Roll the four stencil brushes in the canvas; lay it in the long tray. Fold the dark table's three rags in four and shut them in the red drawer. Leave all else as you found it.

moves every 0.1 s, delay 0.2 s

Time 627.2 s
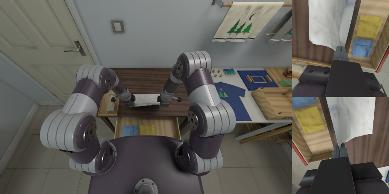C558 R530684350492599511497489599005e541562319 L479685349522597510502510401002e463568309 E500557

R500470496 L499469496502501500500
R501471496501500500500 L500471496
R501472495 L500471496501500500500
R500472496501500500500 L500472495502500500500
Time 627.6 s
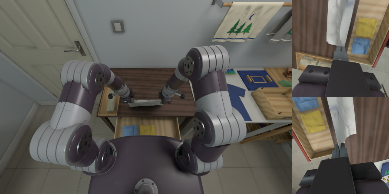C558 R530670350489598514498486599005e543551310 L479671348522597513502513401002e462558301 E500557

R500472496501500500500 L500472495
R500474496501500500500 L500474496501500500500
R501477496e502493489 L500476496501500500500e499484489
R500482498 L500481497
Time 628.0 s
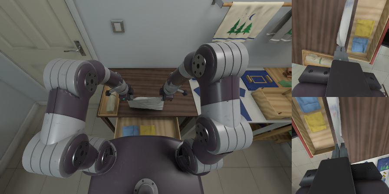C558 R530658348489598516498484599005e545543301 L479659347522596516502516401002e461550293 E500557

R500487498501500500500 L500487498
R500493498
hold
L500499499
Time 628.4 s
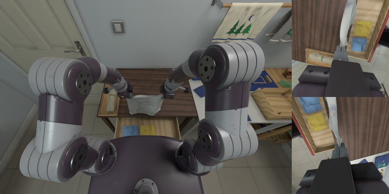C558 R530652348489598516498484599005e546540295 L479652346522596517502517401002e461546289 E500557

L500499499501500500500
hold
hold
hold
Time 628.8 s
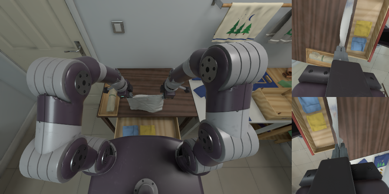C558 R531651347489598517498483599005e546540295 L479651346522596517502517401002e461546288 E500557

hold
hold
hold
hold
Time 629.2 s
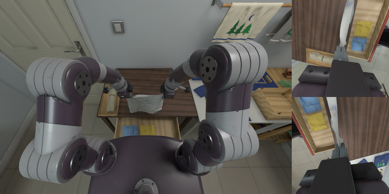C558 R531651347489598517498483599005e546540295 L479651346522596517502517402002e461546288 E500557

hold
hold
hold
hold
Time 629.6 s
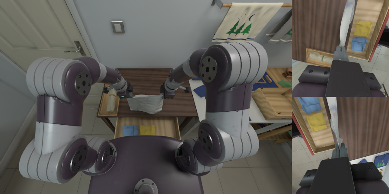C558 R531651347489598517498483599005e546540295 L479651346522596517502517402002e461546288 E500557

hold
hold
hold
hold
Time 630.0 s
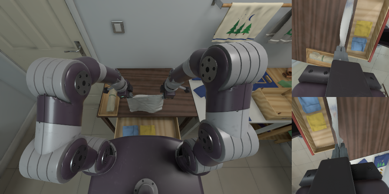C558 R531651347489598517498483599005e546540295 L479651346522596517502517402002e461546288 E500557

hold
hold
hold
hold
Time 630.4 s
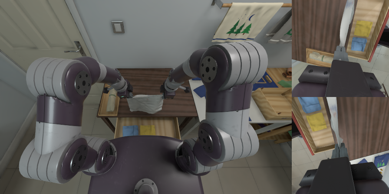C558 R531651347489598517498483599005e546540295 L479651346522596517502517402002e461546288 E500557

hold
hold
hold
hold
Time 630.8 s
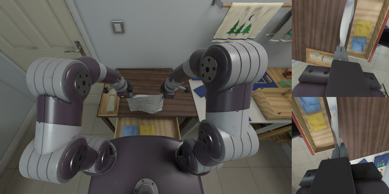C558 R531651347489598517498483599005e546540295 L479651346522596517502517402002e461546288 E500557

hold
hold
hold
hold
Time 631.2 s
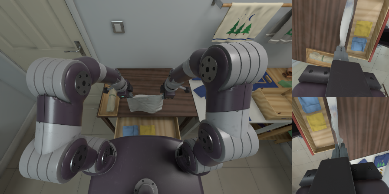C558 R531651347489598517498483599005e546540295 L479651346522596517502517402002e461546288 E500557

hold
hold
hold
hold
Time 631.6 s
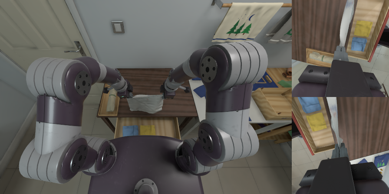C558 R531651347489598517498483599005e546540295 L479651346522596517502517402002e461546288 E500557

hold
hold
hold
R500500495 L500500496
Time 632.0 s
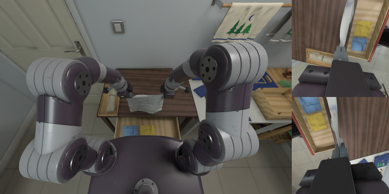C558 R531651347489598517498483599005e546540295 L479651346522596517502517402002e461546288 E500557

R500502491 L500502492
R500504486 L500504486
R500506483 L500506482
R500509482 L500509482
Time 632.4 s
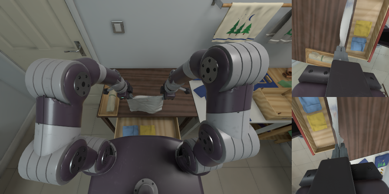C558 R531652345489598517498483598005e546540294 L479652344522596517502517402002e461546287 E500557

R499511483 L500512483
R499515485 L499515486
R500517489 L500517489
R500518493 L500518493
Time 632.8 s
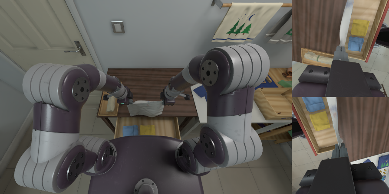C558 R531656339489598517498483598005e546540293 L479657337522596517502517402002e461546285 E500557

R500517497 L500517498
R500514503502500500500 L500514504502500500500
R500511509 L500511509
R500507513502500500500 L500507513503500500500
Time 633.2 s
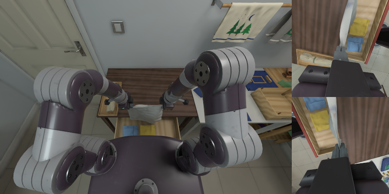C558 R531663336489598517498483599005e544544296 L479664335522596517502517402002e461550286 E500557

R500505516502500500500 L500505516
R500502518503500500500 L500502517502500500500
R500500519 L500500518
R500499519 L500499519502500500500
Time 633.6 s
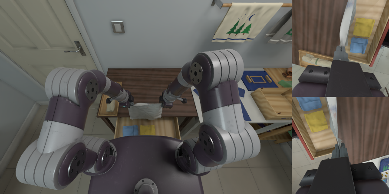C558 R531667342489598519497480598005e544548300 L479668341522595520502520402002e461554290 E500557

R500499519501500500500 L500499519
R500498518 L500498519
R501498518502500500500 L500498519
R501499518 L500498518502499500500
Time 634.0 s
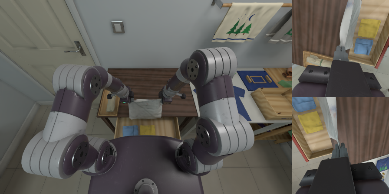C558 R530667351489597521497479598005e544550305 L479668349522595521502522402002e462556295 E500557

R500499519 L500499518
R500498518501500500500 L500498518
R500498516 L500499516501500501500
R500499511501500500500 L500499512
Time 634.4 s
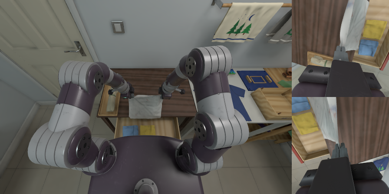C558 R530667359489597522497478597005e544552309 L479668357522595523502523403002e462558300 E500557

R500498508 L500499508
R500499504 L500498504501500500500
R500499501
hold
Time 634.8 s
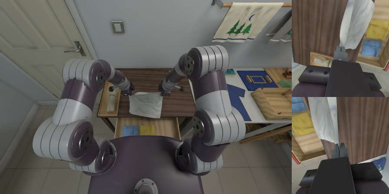C558 R530667363489597523497477597005e544553311 L479667362522595523502524403002e462559304 E500557

hold
hold
hold
hold
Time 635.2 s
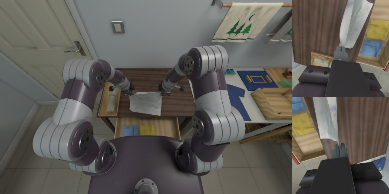C558 R530667364489597523497476597005e544553312 L479667363522595524502524403002e462559304 E500557

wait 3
R500499501501500500500
R500499504
R500499507502500500500 L501500499
R500499510 L501501500
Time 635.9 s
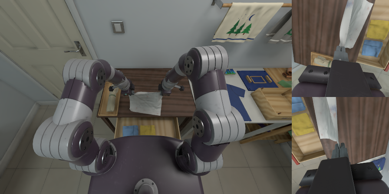C558 R530667364489597523497476597005e544553312 L479667362522595524502524403002e462559304 E500557

R499500513503500500500 L501502500
R499500514503500500500 L501502501
R499502513503500500500 L500503504
R500505511 L500505506
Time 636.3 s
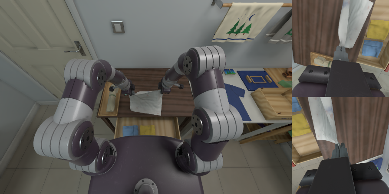C558 R530667368489596526497474596005e543555313 L479668363522595524502524403002e462560304 E500557

R500508510 L499509509499500499500
R500510509 L499511511
R500512509 L499512512499500500500
R500512508 L499511512
